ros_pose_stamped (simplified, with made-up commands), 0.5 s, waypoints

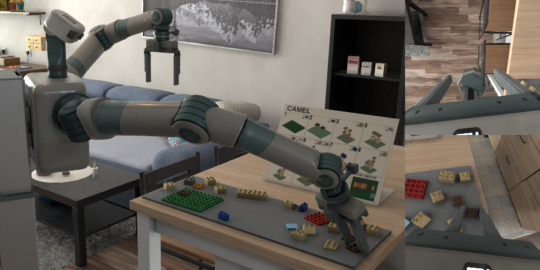R 677 -778 916, 50 6 -87, 12 -99 0, 43. L 518 267 1204, 0 0 -100, 58 -82 0, 128. Base. Camera -225 -1763 1546, 40 88 -26, 91 -41 1
right_pose: {position: {x: 0.6773, y: -0.7783, z: 0.9162}, orientation: {x: -0.964, y: -0.059, z: -0.258, w: 0.016}}
right_gripper: {position: 0.0435}
left_pose: {position: {x: 0.5181, y: 0.2667, z: 1.2041}, orientation: {x: 0.953, y: 0.302, z: -0.002, w: 0.000}}
left_gripper: {position: 0.1280}
base: {forward: 0.0000, left: 0.0000, turn_left: 0.000}

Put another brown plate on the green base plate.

right_pose: {position: {x: 0.6770, y: -0.7784, z: 0.9162}, orientation: {x: -0.964, y: -0.060, z: -0.258, w: 0.016}}
right_gripper: {position: 0.0000}
left_pose: {position: {x: 0.5179, y: 0.2669, z: 1.2042}, orientation: {x: 0.953, y: 0.302, z: -0.002, w: 0.001}}
base: {forward: 0.0001, left: 0.0002, turn_left: 0.000}
